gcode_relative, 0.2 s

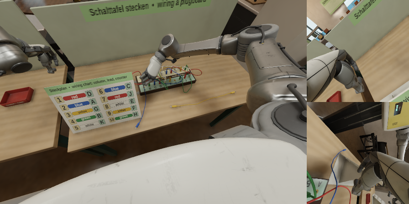R 572 -93 988, 30 57 -77, -89 46 0, 13, tips 16 30 122, 18 71 124, 7 47 80, -11 44 71. L 673 316 1100, 0 5 -100, -100 9 0, 12, tips 16 -30 122, 18 -71 124, 7 -47 80, -11 -43 71. Base. Head -17 59. Camera 122 -19 1499, 49 -15 -86, -28 -96 0

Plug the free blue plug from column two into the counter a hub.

T1 G91 G1 X-8.2 Y-23.9 Z0.8 A-6.1 B3.4 C-12.1 S12.3
T2 G91 G1 X0.0 Y-0.3 Z0.1
